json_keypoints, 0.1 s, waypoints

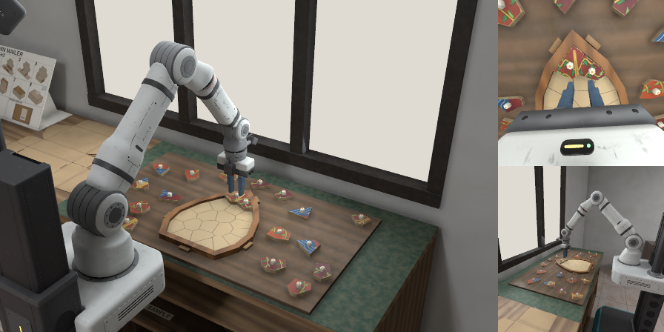R 602 -37 824, 0 0 -100, 0 -100 0, 26. Base. Camera -787 -958 1849, 74 46 -49, 53 -85 0
{"arm": {"points": [601.4, -37.1, 944.1, 601.9, -14.2, 824.1, 601.8, -60.3, 824.2]}, "base": [0.0, 0.0, 0.000]}

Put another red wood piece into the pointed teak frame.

{"arm": {"points": [550.6, 39.4, 946.5, 551.7, 62.1, 826.4, 551.0, 16.0, 826.5]}, "base": [0.2, 0.0, 0.000]}
